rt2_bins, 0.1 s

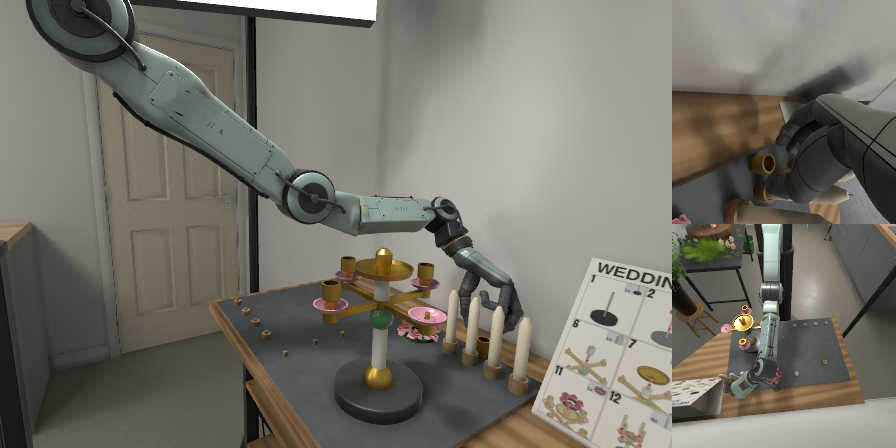R 754 -233 935, -29 -19 -94, 56 -83 0, 42, tips 19 26 148, 31 87 150, 8 87 150, -13 48 79. Base. Camera 79 -643 1277, 55 82 -18, 83 -55 3

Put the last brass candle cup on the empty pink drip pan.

0 128 128 128 128 128 128 161 128 128 128 128 128 128 128 128 128 128 128 128 128 128 128
